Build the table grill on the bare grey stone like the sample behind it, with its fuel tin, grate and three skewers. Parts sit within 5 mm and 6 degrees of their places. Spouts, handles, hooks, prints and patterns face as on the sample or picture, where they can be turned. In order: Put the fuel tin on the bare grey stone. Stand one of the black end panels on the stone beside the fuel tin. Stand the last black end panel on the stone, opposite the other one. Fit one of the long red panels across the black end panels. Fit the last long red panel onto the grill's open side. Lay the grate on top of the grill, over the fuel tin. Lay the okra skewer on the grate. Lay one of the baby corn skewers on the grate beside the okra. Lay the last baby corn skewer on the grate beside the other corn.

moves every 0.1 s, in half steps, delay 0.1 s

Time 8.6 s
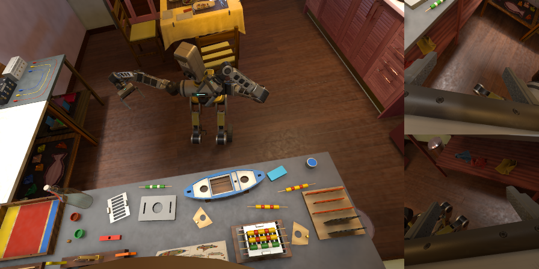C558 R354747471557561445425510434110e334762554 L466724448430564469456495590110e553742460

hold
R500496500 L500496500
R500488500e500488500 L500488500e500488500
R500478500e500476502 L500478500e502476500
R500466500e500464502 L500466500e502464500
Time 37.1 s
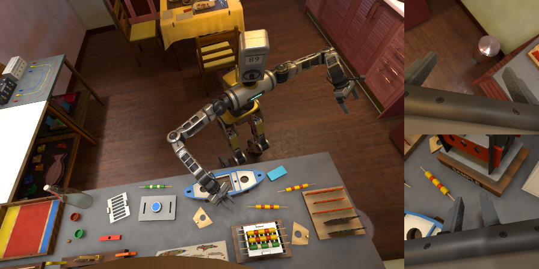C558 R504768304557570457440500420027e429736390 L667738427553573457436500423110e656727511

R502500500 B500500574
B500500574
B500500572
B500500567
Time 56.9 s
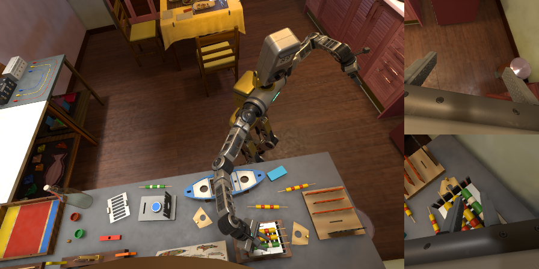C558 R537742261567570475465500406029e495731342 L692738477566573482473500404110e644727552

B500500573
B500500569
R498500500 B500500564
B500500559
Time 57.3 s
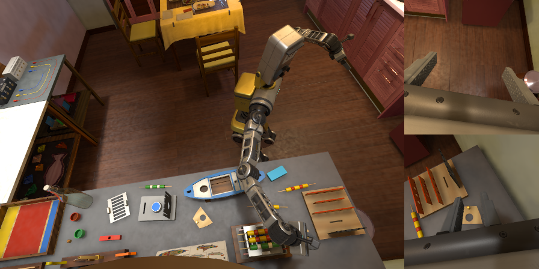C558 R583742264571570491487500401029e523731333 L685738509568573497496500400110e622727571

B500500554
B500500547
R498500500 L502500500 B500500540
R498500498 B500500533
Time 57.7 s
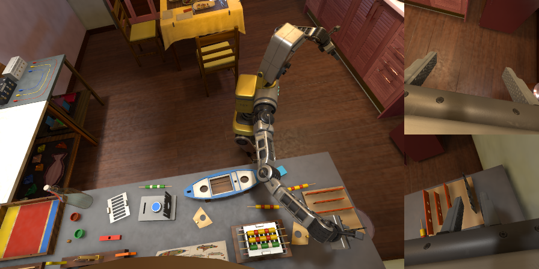C558 R615742272572570503504500400029e545731330 L675738531568573509512500401110e602727582

R498500498 L500500498 B500500526
B500500518
R496500498 L502500498 B500500510
hold
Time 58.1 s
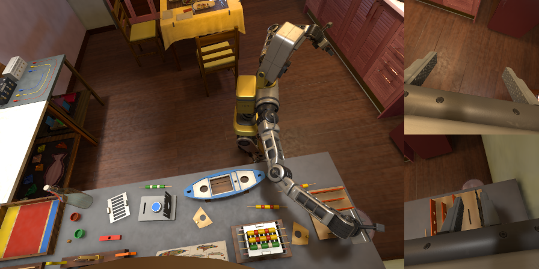C558 R630742278571570509512500401029e555731331 L669738541567573514521500402110e593727586

hold
hold
hold
R498518500
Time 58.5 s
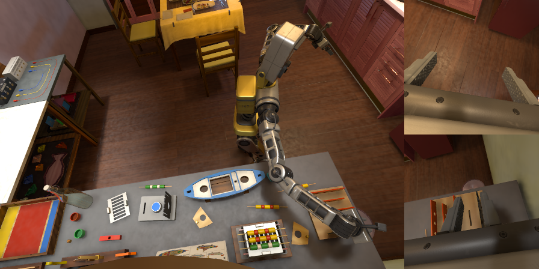C558 R631742278571569509513500401029e556730331 L669738541567573515521500402110e592727586

R496538498
R496558496
R496572496500502500500
R494576496
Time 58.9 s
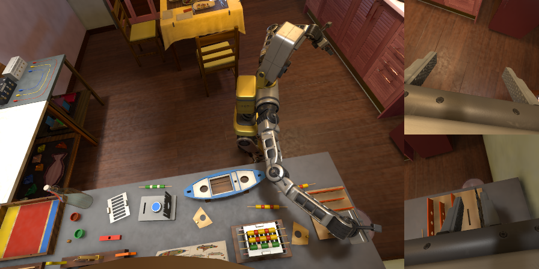C558 R630750278571569509513500401029e551730331 L669738541567573515521500402110e592727586

R492570496
R496556496
R498538498
R498520500
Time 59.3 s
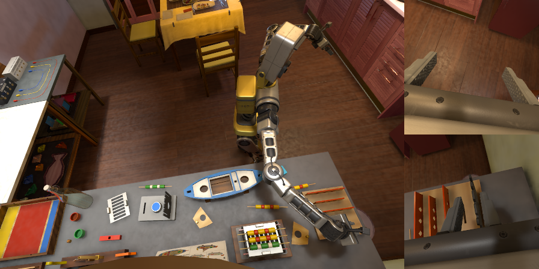C558 R629765277571570508512500401029e547729331 L669738541567573515521500402110e592727586

hold
hold
hold
R508516502
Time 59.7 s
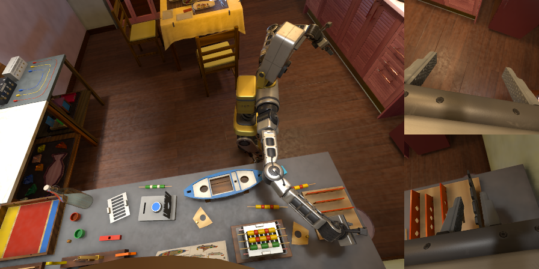C558 R629767277571570508512500401029e547729331 L669738542567573515521500402110e592727586

R514534502
R518544502
R518544502
R514538502
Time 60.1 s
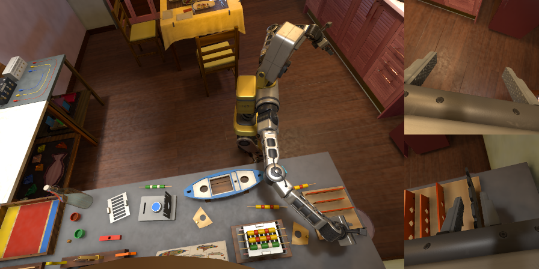C558 R632774278571570509512500401029e549731331 L669738541567573515521500402110e592727586

R510528500
R506516500
hold
hold
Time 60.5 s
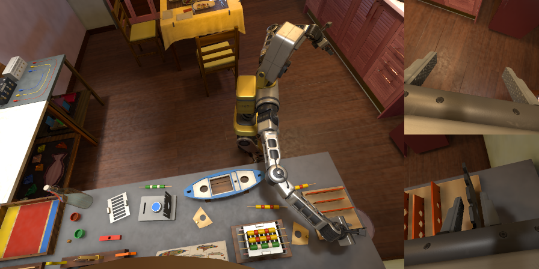C558 R633780278571570508512500401029e551734331 L669738541567573515521500402110e592727586

R500500500500502500471
hold
hold
hold
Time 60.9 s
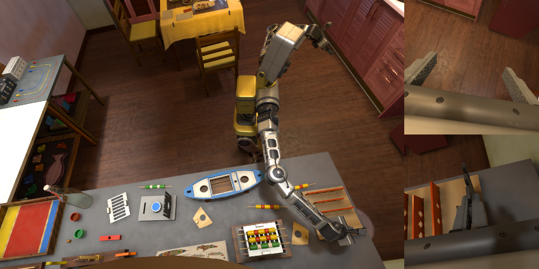C558 R633780278571570508511500401004e551734331 L669738542567573515521500402110e592727586

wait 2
R500478500
R500456500
R506438502
R516430506500504500500
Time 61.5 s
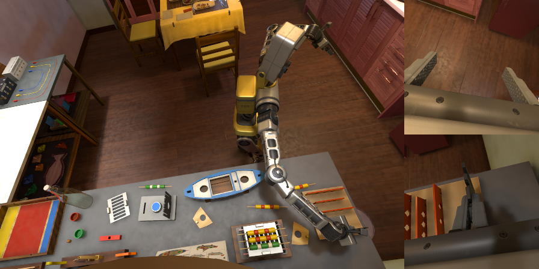C558 R634775278571570508511500401005e550733331 L669738541567573515521500402110e592727586

R536424511502510500500
R552422517500514500500
R562422519500516500500
R564422519500518498500
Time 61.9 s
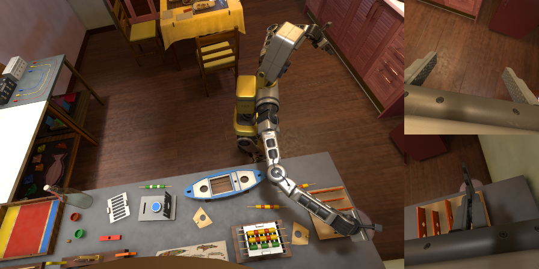C558 R641760280571570504505500400005e553733331 L669738541567573515521500402110e592727586

R566422519500518498500
R564422519500518500500
R564422519500518500500
R564422519498518500500
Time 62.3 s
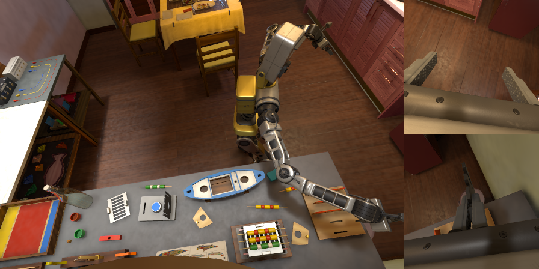C558 R655743284571570494492501400005e566733332 L669738541567573515521500402110e592727586

R560424519498518498500
R556430517500516498500
R542446513500512500500
R530462510500508500500
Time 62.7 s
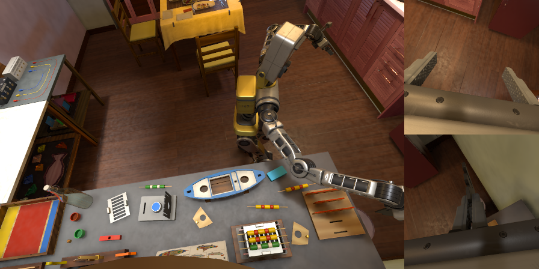C558 R668726288570570485479500402005e582726336 L669738541567573515521500402110e592727586

R514480504
hold
hold
hold
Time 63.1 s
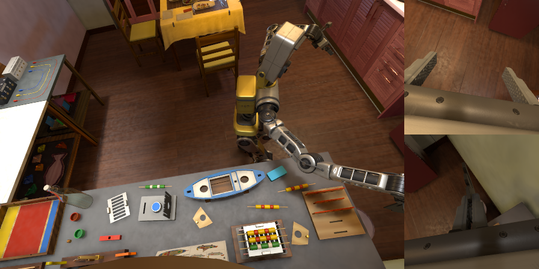C558 R672721290569570482475500403005e587721339 L669738541567573515521500402110e592727586

hold
B499500499
B492500495
B479500487
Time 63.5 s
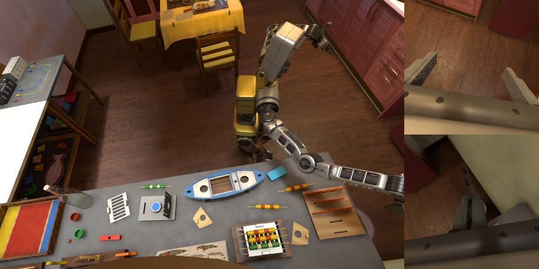C558 R671721290569570482475500403005e587721339 L669738541567573514521500402110e592727586

B465501478
L494496498 B453501470
R494496500 B445502465
B441502463
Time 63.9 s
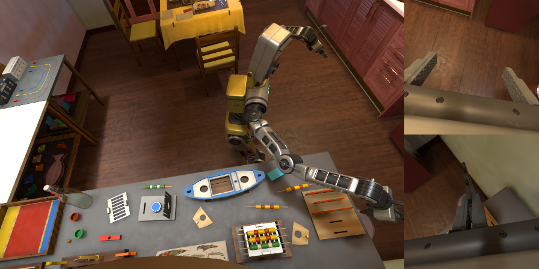C558 R642721284568570477468500405005e566721339 L659738535567573510514500401110e586727585

B442502464
B448501467
R502500500 B458501473
B471501481
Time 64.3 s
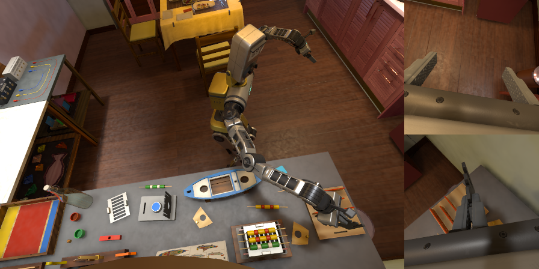C558 R598721280565570470458501409005e527721343 L641738527568573502503500400110e575727585

R508500502 L504502502 B485501490
R508500502 B497500495
B502500492
B502500483
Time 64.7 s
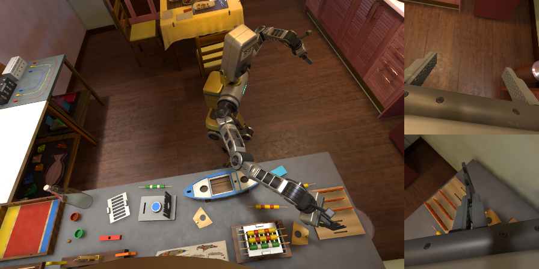C558 R587721279564570468455500411005e515721345 L638738526568573500500500400110e572727585

L498500500 B500500473
R494498500 L498500500 B499500464
L500500498 B499500457
R498500498 B499500449
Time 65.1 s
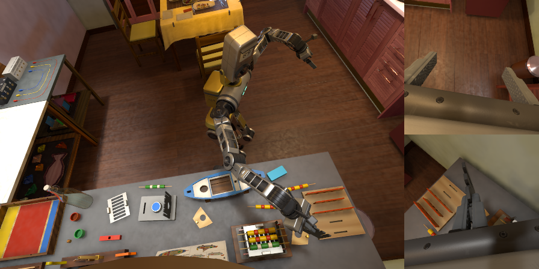C558 R569721272561570462447500415005e505721344 L642738513568573494491500400110e580727580

B500500442
R496498500 B500500436
L500500498 B500500432
R498500500500502500500 B500500427
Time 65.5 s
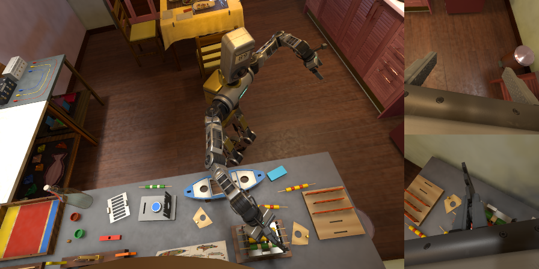C558 R532721263553570452433500426005e483721346 L647738487566573482473500404110e598727565

B500500424
B500500421
B500500419
B500500419
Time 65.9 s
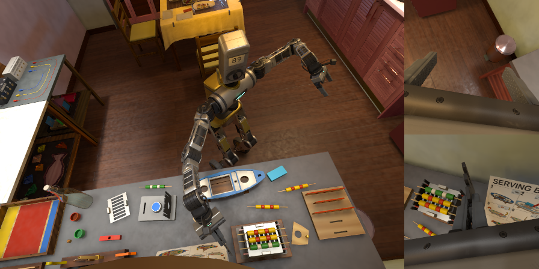C558 R482721263540570441417500444005e454721354 L647738453560573467451500413110e616727540

B500500420
B500500421
B500500423
B500500426
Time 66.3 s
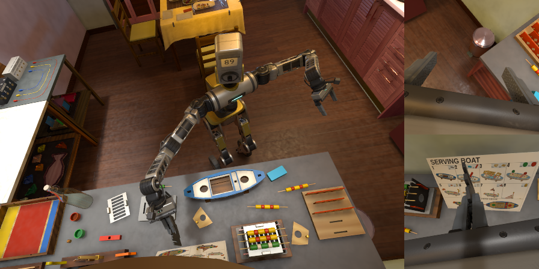C558 R431721274525570433406500466005e427721370 L637738419550573454432500427110e629727511

B500500431
B500500436
B500500442
R502498500 B500500449
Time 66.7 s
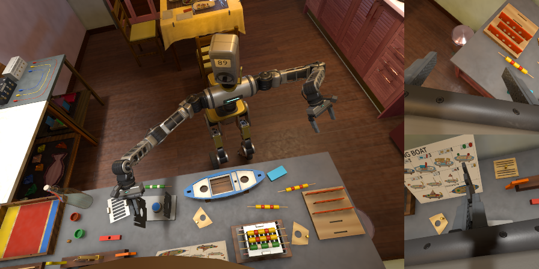C558 R392721293510570429401500486005e407721388 L623738392539573444418500443110e635727483

B500500457
L502500502 B500500464
R502500500 B500500472
R502500498 B500500481
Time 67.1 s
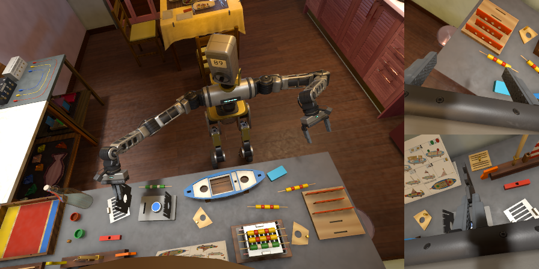C558 R370721309501570428400500499005e396721403 L612738378532573440412500453110e635727465

B500500491
R504498498 L502500502
hold
hold
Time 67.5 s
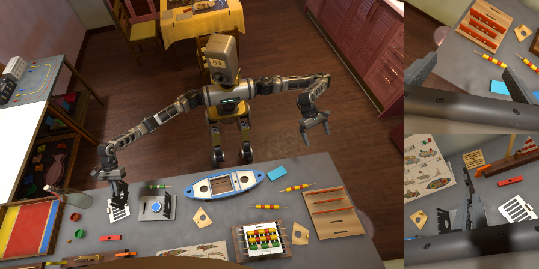C558 R367721312499570428400500501005e394721406 L610738376531573439410500456110e634727461

hold
R500518500
R502540498
R502564496
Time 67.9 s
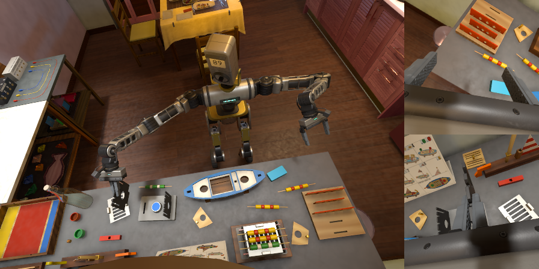C558 R367724311499570428400500501005e393723407 L610738376530573439410500456110e634727461

R502578496500498500500
R504588498
R504590498500498500500
R504592496
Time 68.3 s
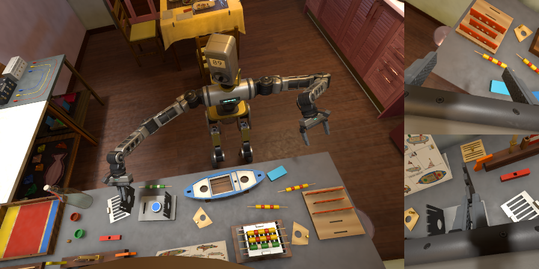C558 R368742311500570428400500500005e389732412 L610738376530573439410500456110e634727461

R504590496500498500500
R504586496
R502578496500498500500
R502560498
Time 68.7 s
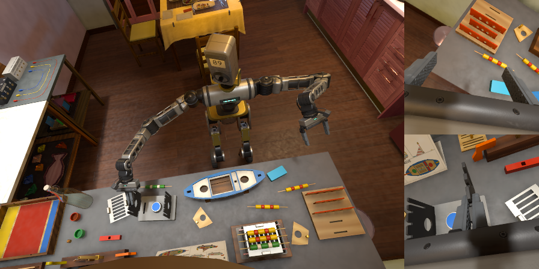C558 R368761309501570428400500499005e386740416 L610738376530573439410500456110e634727461

R502540500
R502518500
hold
hold
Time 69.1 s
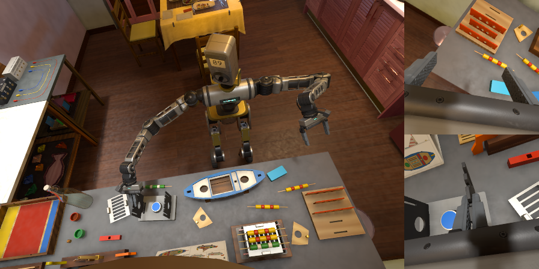C558 R369769309501570428400500499005e386743418 L610738376530573439410500456110e634727461

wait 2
R502508500
R502516498502500500500
R502520498504500502500
R502518500504500502500
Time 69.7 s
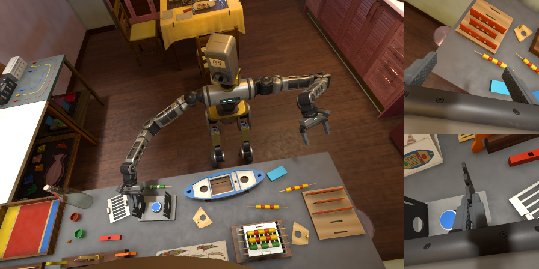C558 R369771309501570429400500499005e387743417 L610738376530573439410500456110e634727461

R502512502
R500508500
R498504500
R496502500
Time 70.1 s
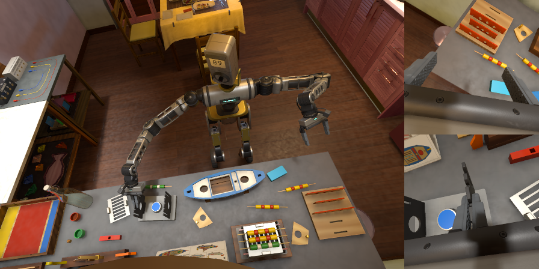C558 R369774309500571430400499499005e387744417 L610738376530573439410500456110e634727461

R494500502
R494500500
R492500500
hold
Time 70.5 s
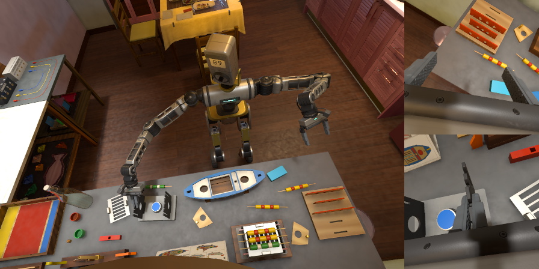C558 R369774309501571430400501499005e387744416 L610738376530573439410500456110e634727461

R498502498
R502504496496502504500
R502506500
R502506506494500502500
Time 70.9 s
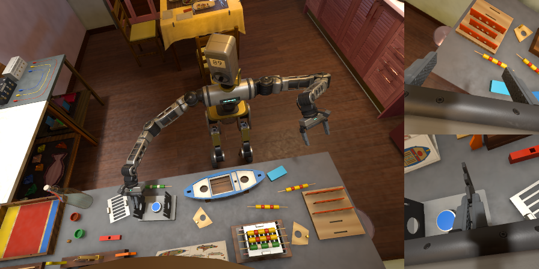C558 R369775309500570429400500500005e387745416 L610738376530573439410500456110e634727461

R500506506
hold
hold
hold
R500510500
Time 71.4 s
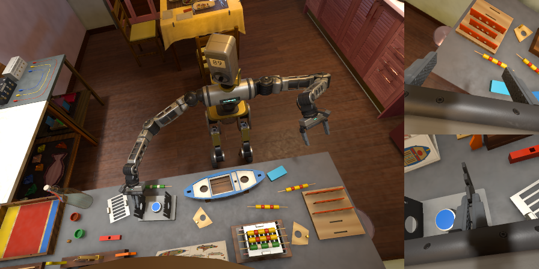C558 R369776309500569428400499499005e386745419 L610738376530573439410500456110e634727461

R500520500500500500527
R500516500
R500506500
hold
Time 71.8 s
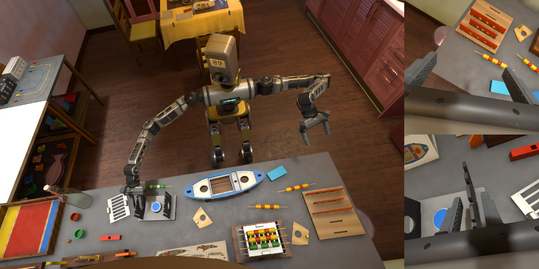C558 R369778309500569427400499499032e386746419 L610738376530573439410500456110e634727461

R500498500
R500480504
R500458506
R500440508
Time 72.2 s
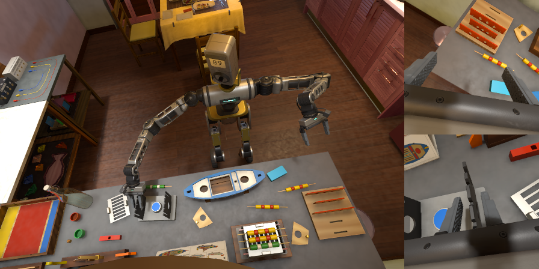C558 R369777310500569428400499499032e386745419 L610738376530573439410500456110e634727461

R500436510
R500432510
R500430508500500500496
R500432504
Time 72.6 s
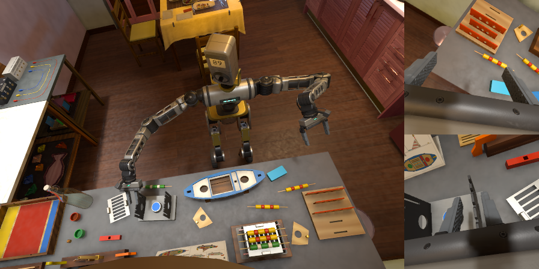C558 R369763312500569428400499499032e384741420 L610738376530573439410500456110e634727461

R502434500
R502444500
R500456500
R500476500
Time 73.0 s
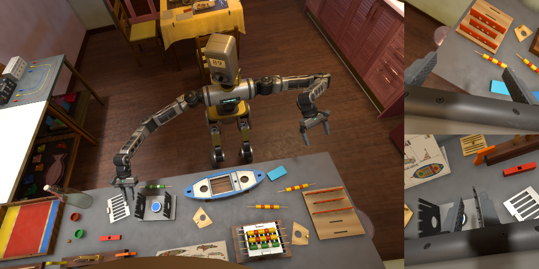C558 R369749312500569427400499499028e385737417 L610738376530573439410500456110e634727461

hold
hold
hold
hold
